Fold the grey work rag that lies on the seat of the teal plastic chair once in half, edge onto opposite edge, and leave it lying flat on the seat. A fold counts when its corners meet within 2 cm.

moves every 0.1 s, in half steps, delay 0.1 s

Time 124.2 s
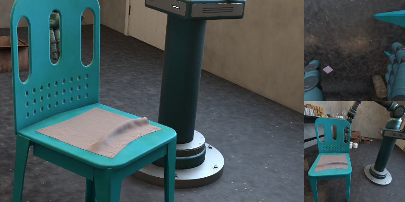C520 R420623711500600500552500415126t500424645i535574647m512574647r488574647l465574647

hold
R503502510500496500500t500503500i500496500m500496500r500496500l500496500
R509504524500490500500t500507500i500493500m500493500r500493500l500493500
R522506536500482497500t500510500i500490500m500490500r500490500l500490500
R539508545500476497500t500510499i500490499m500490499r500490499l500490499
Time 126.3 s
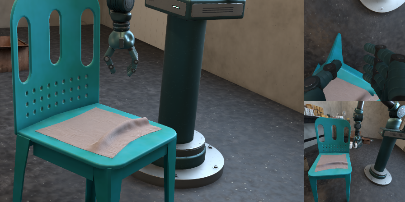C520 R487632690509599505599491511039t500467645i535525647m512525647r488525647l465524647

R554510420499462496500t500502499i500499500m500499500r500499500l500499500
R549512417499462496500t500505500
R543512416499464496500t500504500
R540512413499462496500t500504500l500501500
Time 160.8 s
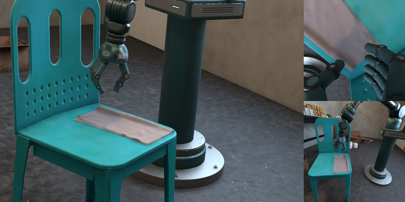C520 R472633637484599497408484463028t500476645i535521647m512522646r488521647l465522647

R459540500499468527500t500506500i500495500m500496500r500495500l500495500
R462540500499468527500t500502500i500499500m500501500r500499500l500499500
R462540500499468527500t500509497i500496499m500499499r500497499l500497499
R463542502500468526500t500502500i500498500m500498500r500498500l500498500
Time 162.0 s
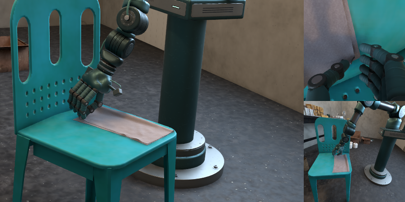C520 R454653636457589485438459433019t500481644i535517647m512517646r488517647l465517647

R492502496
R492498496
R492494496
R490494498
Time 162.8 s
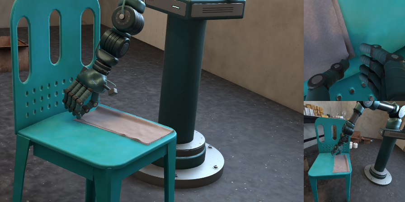C520 R451652635457589484438459433019t500481644i535517647m512517646r488517647l465517647

R489504496
R489506496
R490508498
R490508498
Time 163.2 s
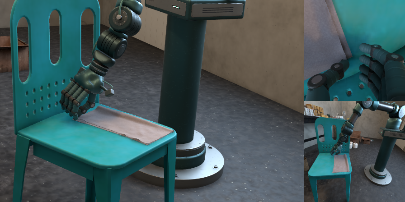C520 R449653634457589485438459433019t500481644i535517647m512517646r488517647l465517647

R493508498
R496508498
hold
R500508500
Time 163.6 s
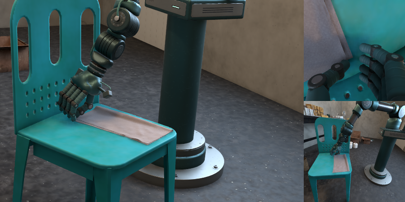C520 R448654633457589484438459433017t500482644i535517647m512517646r488517647l465517647

hold
Rt500497501
R500502500
R500496500t500495502
R503484503
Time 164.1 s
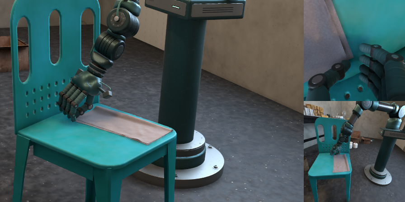C520 R448654633457589484438459433017t500482644i535517647m512517646r488517647l465517647

R508470504
R514462504t500499500
R521464506t500501500
R521474506
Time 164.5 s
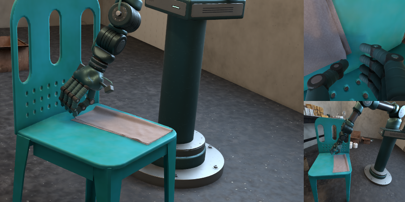C520 R450647635457589484438458433020t500479645i535517647m512517646r488517647l465517647

R513486503
hold
hold
R482512494
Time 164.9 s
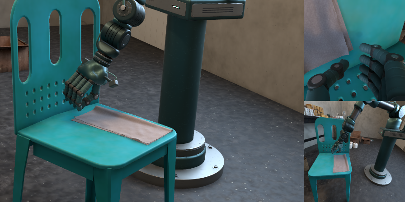C520 R452645635457589484438458433019t500480645i535517647m512517646r488517647l465517647

R468522490
R468528490
R480530491
R488526494
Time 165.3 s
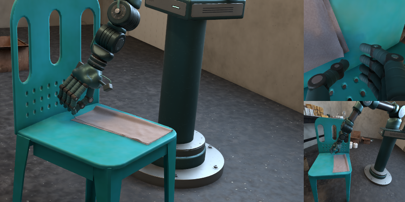C520 R446650633457589485438459433019t500480645i535517647m512517646r488517647l465517647

R496522498
R500516500
R501514502
R500510500
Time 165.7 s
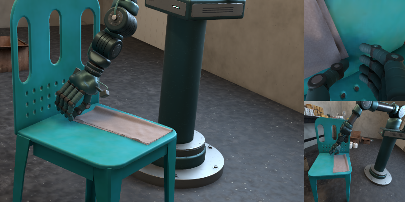C520 R446654633457589485438459433018t500482644i535517647m512517646r488517647l465517647

R500510500t500498500
hold
Rt500496501
Rt500494502
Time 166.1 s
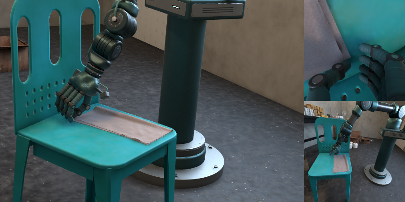C520 R446654632457589485438459433016t500484643i535517647m512517646r488517647l465517647

hold
Rt500493502
Rt500492503
hold
Rt500491503
Rt500491503
Rt500490503
R501500502
R501492502t500489504
R505480503
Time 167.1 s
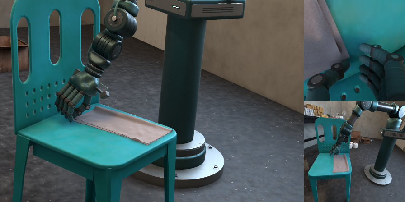C520 R446653633457589484438459433020t500479645i535517647m512517646r488517647l465517647

R512468506
R523460510t500501500
R530462512t500505498
R523476510t500506498
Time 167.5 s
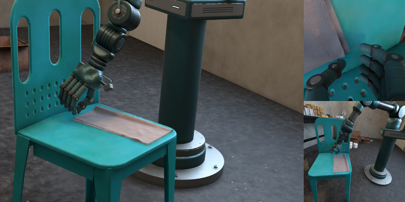C520 R451646635457589484438458433023t500476646i535517647m512517646r488517647l465517647

Rt500505498
hold
hold
R515482503t500498500i500504500m500504500r500504500l500504500
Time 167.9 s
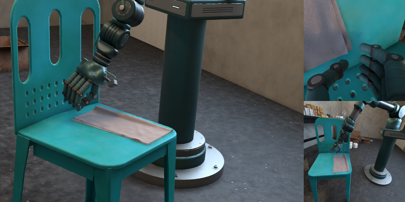C520 R451645635457589484438459433020t500479645i535517647m512517646r488517647l465517647

R535460505t500494500i500507500m500507500r500507500l500507500
R551442505t500490500i500510500m500510500r500510500l500510500
R558438507t500488500i500511500m500511500r500511500l500511500
R562436509t500487500i500512500m500512500r500512500l500512500
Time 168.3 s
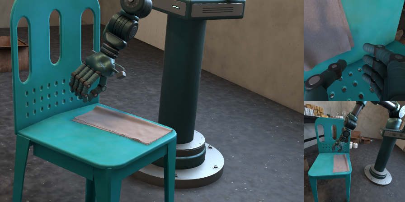C520 R460635636457589484438458433036t500472645i535526647m512526647r488526647l465526647

R563440508t500487500i500512500m500512500r500512500l500512500
R563446508t500487500i500512500m500512500r500512500l500512500
R563450508t500486500i500512500m500512500r500512500l500512500
R562456509t500486500i500512500m500512500r500512500l500512500
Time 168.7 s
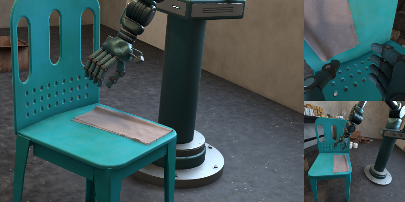C520 R475622639457589484438458433067t500458645i535542647m512542647r488542647l465542647

R559462509t500486500i500512500m500512500r500512500l500512500
R555470507t500486499i500512500m500512500r500512500l500512500
R543476506t500486500i500512500m500512500r500512500l500512500
R524486504t500485500i500512500m500511500r500511500l500511500
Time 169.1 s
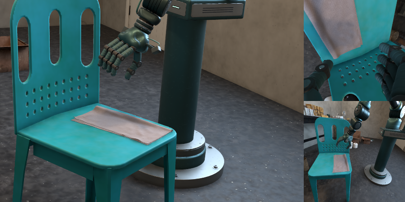C520 R485616640457589484438458433096t500443645i535557647m512557647r488557647l465557647

Rt500487500i500511500m500511500r500511500l500511500
Rt500488500i500510500m500510500r500510500l500510500
Rt500487499i500507500m500511499r500510499l500511499
Rt500491500i500508500m500508500r500507500l500507500
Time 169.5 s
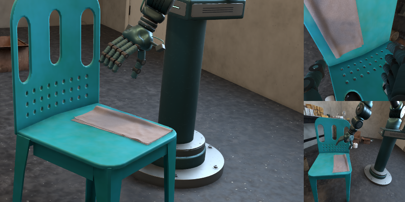C520 R486616640457589484438459433123t500429645i535569647m512571647r488570647l465571647

Rm500505500r500505500l500505500
Rt500496499r500503500l500502500
Ri500501500
hold
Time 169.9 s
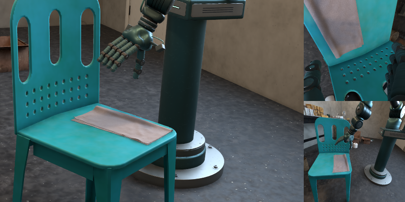C520 R486616640457589484438459433126t500425645i535574647m512574647r488574647l465574647

hold
hold
Rt500499500
hold
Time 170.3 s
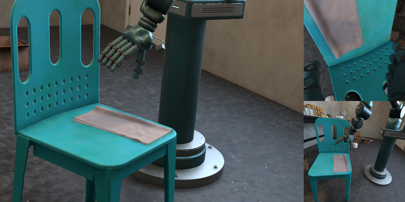C520 R486616640457589484438459433126t500424644i535574647m512574647r488574647l465574647

hold
hold
hold
hold
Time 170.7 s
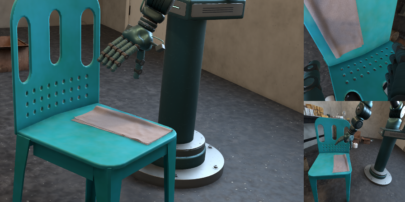C520 R486616640457589484438459433126t500424644i535574647m512574647r488574647l465574647

done
